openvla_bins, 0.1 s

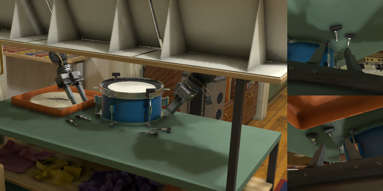R -269 18 1721, 44 89 -14, 60 -18 78, 50. L 100 63 1574, -60 74 32, -40 7 -91, 50. Base. Camera 1386, 3 -96 -27

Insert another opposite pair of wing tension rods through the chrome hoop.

126 135 126 127 131 125 116 130 136 129 139 114 126 117 128 128 128
